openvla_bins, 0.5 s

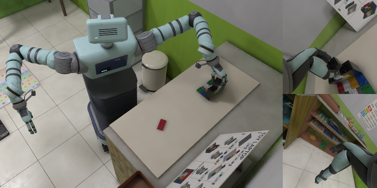R -577 161 1216, 0 60 80, 41 73 -55, 81, tips 13 -10 103, 18 89 104, 3 90 105. L 405 -66 1218, 8 58 81, -79 -46 40, 26, tips 13 -20 104, 19 -59 105, 5 -59 105. Base. Camera 1892, 0 -60 -80

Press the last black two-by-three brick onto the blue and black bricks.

128 128 128 128 128 128 255 128 128 128 128 128 128 128 128 128 166 117 167 128 156 165 35 128 128 128 128 128 128 128 128 128 128 128 128
